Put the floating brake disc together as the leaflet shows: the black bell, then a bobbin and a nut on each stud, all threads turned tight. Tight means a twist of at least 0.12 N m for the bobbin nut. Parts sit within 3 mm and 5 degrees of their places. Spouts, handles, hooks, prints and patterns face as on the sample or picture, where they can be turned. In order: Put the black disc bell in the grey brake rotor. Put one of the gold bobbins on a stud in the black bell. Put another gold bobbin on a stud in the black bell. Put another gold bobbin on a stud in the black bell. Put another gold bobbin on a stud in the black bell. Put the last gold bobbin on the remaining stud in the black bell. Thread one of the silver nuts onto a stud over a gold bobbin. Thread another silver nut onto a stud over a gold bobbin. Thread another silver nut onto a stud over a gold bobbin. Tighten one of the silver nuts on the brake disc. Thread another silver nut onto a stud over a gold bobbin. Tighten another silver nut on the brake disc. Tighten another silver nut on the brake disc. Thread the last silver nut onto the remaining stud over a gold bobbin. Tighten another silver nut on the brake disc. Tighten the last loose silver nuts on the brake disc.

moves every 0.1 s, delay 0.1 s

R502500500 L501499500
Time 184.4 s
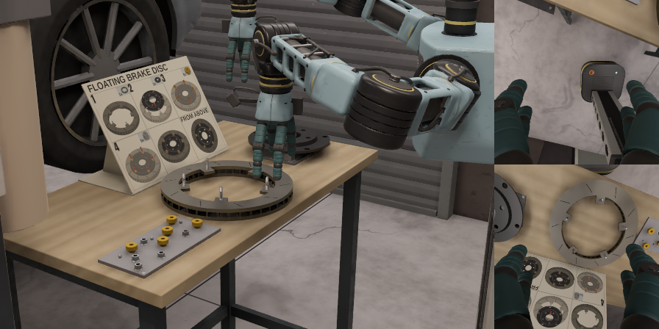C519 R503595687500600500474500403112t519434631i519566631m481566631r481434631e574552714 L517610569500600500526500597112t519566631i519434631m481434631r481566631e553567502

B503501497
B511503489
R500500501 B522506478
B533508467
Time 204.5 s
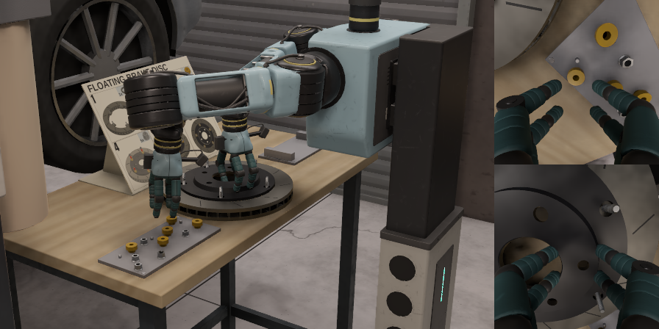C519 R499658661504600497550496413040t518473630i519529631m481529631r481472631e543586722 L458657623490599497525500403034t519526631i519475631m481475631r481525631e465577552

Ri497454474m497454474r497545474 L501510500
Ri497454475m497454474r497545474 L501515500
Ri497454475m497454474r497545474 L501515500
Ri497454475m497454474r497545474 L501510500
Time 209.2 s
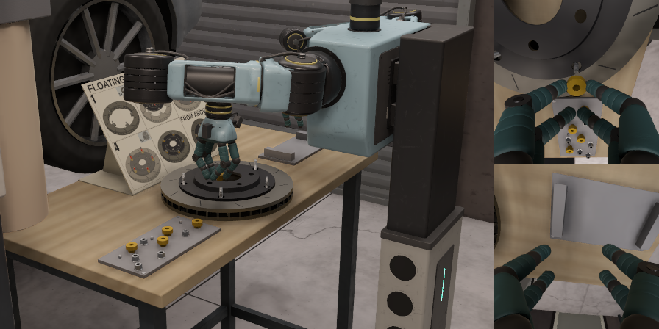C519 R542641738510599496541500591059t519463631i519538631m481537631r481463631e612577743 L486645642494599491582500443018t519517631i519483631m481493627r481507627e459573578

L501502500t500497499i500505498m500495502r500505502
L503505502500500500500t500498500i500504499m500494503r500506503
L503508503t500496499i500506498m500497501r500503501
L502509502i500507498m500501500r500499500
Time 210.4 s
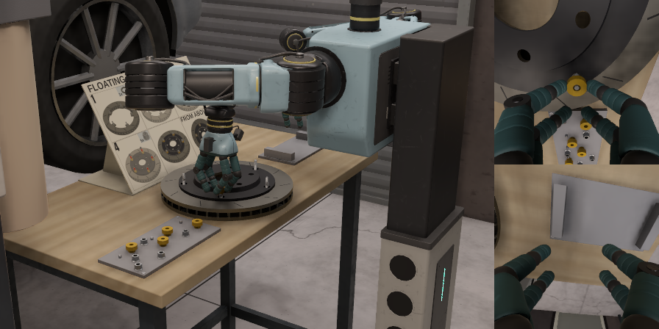C519 R541641738510599496541500591059t519463631i519538631m481537631r481463631e612577743 L487654643494599491582499443019t519518631i519482631m481487630r481513630e459578581

L501507499i500504499m500499500r500501500
L501505499t500498499i500503499m500498500r500502500
L501504499
Lt500499500m500498501r500502501
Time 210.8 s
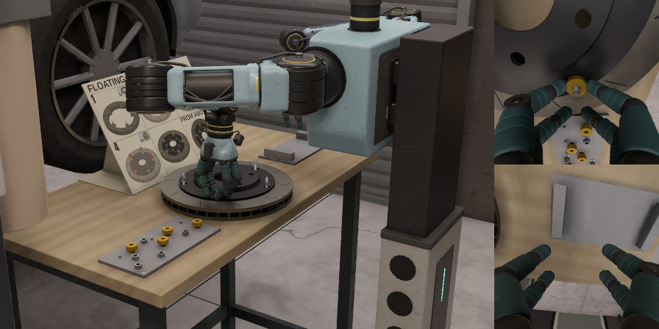C519 R541641738510599496541500591059t519463631i519538631m481537631r481463631e612577743 L487657643494599491582500443020t519518631i519482631m481486630r481514630e459579581

Lt500497500i500505499m500501500r500499500
Lt500494498i500510497m500506498r500494498
Lt500493498i500512496m500508497r500492497
L500501499t500495498i500510497m500505498r500495498
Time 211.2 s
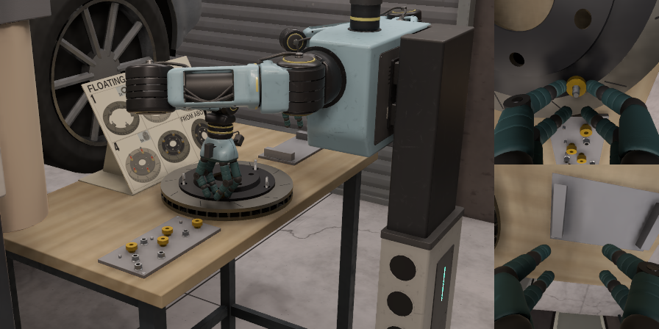C519 R541641738510599496541500591059t519463631i519538631m481537631r481463631e612577743 L487657643494599491582500443019t519517631i519482631m481489629r481511629e459579581

Lt500496499i500507498m500499500r500501500
L500500499t500498500i500504499m500498501r500502501
L500499499t500499500i500499500
L500498499t500502500i500498500m500497500r500503500
Lt500504500i500496500m500495500r500505500
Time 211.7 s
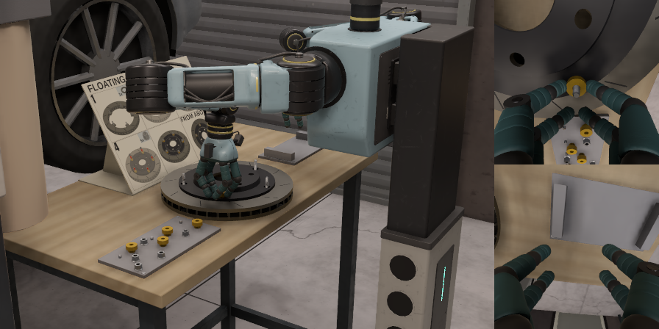C519 R541641738510599496541500591059t519463631i519538631m481537631r481463631e612577743 L487656643494599491582500443020t519518631i519481631m481490629r481511629e459579581

L501496499t500509500i500492500m500489501r500511501
L501491499i500494500m500489502r500511502
L498482495500504500500t500504500i500496500m500490502r500510502
L492472490500512500500
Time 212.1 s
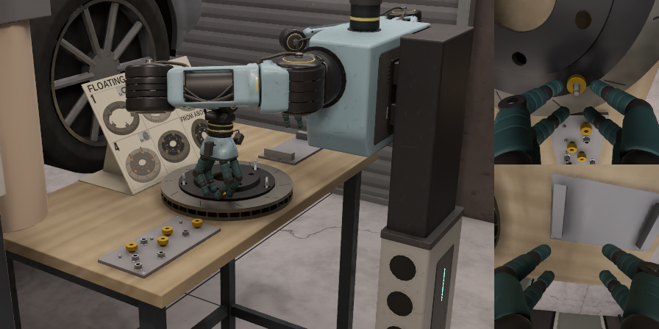C519 R541641738510599496541500591059t519463631i519538631m481537631r481463631e612577743 L487654643494599491582500443035t519526631i519475631m481480630r481520630e459578580

L482471480500525500500m500496501r500504501e501481468
L471477469500541500500e505484453
L463487461500553500500e510491441
L459494456500561500500m500499500e517497434
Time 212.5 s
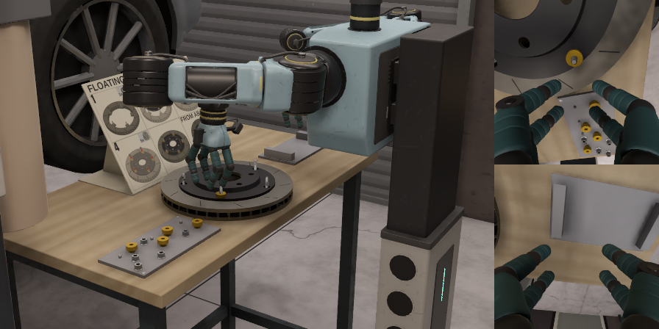C519 R542641738510599496541500591059t519463631i519538631m481537631r481463631e612577743 L480645636492599494557500418035t519526631i519474631m481475631r481525631e461573565

L458501454500564501500
L460508454500565501500
L465518459499560501500
L471529465499551501500
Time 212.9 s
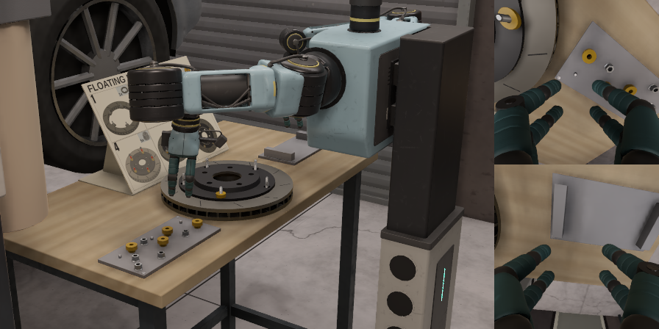C519 R541641738510599496541500591059t519463631i519538631m481537631r481463631e612578743 L465646620490599503482501402035t519526631i519474631m481475631r481525631e470575542

L480533475499536501500
L489528485499520501500
L496518493499509501500
L500508497
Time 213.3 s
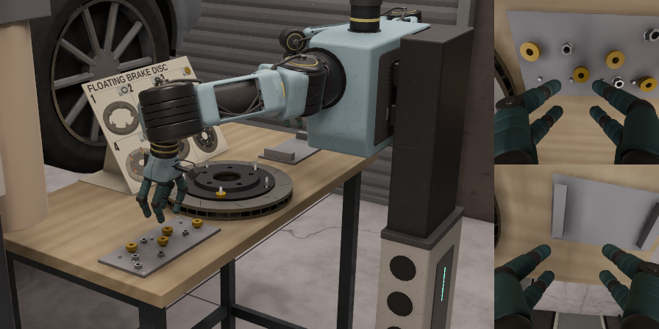C519 R541641738510599496541500591059t519463631i519538631m481537631r481463631e612578743 L458657612492599506444500417035t519526631i519474631m481475631r481525631e473578537

hold
hold
hold
hold
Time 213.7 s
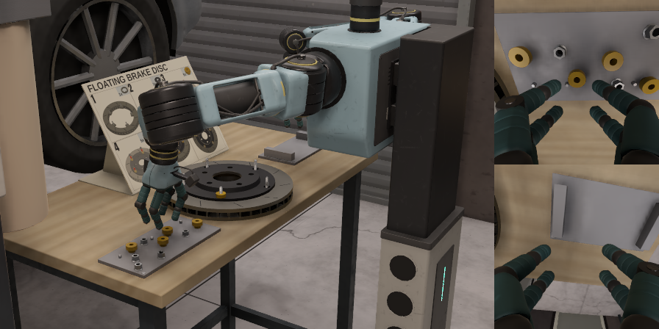C519 R541641738510599496541500591059t519463631i519538631m481537631r481463631e612578743 L458658612491599506443500418035t519526631i519474631m481475631r481525631e473578537

hold
hold
L500500500
hold
hold
L500500499
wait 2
L501505499
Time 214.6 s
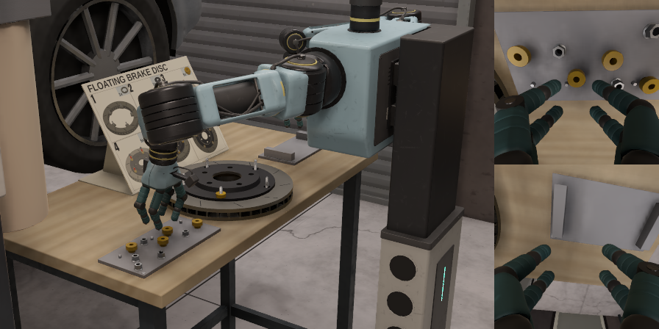C519 R541641738510599496541500591059t519463631i519538631m481537631r481463631e612578743 L457658612491599506443500418035t519526631i519474631m481475631r481525631e473579537

L501511499501500500500
L501513500
L501511500e496499505
L501506500
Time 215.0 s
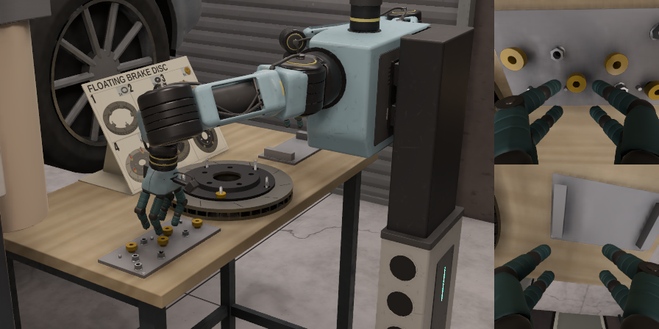C519 R541641738510599496541500591059t519463631i519538631m481537631r481463631e612578743 L457662612492599506443500418035t519526631i519474631m481475631r481525631e472579538

hold
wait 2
Lt500495500i500505500m500505500r500495500
L500500499500499500500
Lt500495500i500505500m500505500r500495500
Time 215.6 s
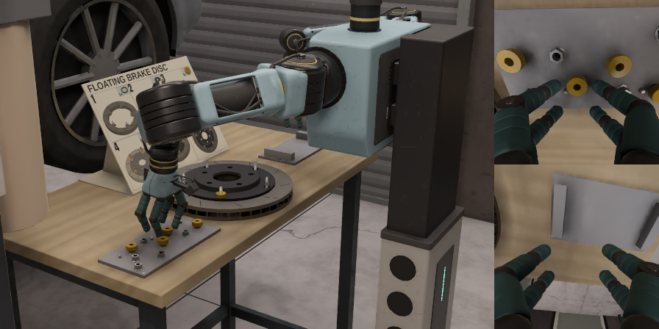C519 R541641738510599496541500591059t519463631i519538631m481537631r481463631e612577743 L457663612491599506443500418031t519523631i519476631m481476631r481523631e472579538

L501500499500500500500t500495500i500505500m500505500r500495500
Lt500496499i500506499m500506499r500494499
L501498499500501500500t500486495i500520492m500521492r500479492
L501493500t500496498i500506498m500506498r500494498
